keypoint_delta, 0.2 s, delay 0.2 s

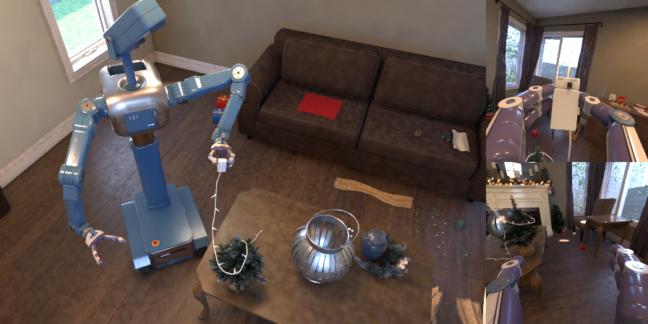R -612 1537 943, 82 16 -54, -55 -3 -84, 126, tips 0 -75 146, 12 74 147, -12 74 147. L -77 1122 1144, 7 -17 -98, -99 -13 -5, 31, tips 0 23 145, 12 -25 146, -12 -27 146. Camera 2342, 1 70 72, 100 -2 0

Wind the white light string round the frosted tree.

R500500500500500500500500500 L503520511541517498510514505t500480493i500522491m500510497
